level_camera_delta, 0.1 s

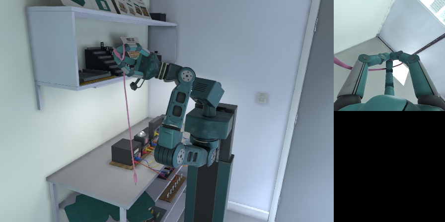R -140 61 726, -69 -31 -66, 68 3 -73, 5, tips 0 -7 149, 8 4 150, -14 8 152. Base. Camera 1671, 1 30 95, 100 -4 0

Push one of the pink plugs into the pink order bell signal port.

R489504545504509501495t500510494i484490488m524486484 B500500500
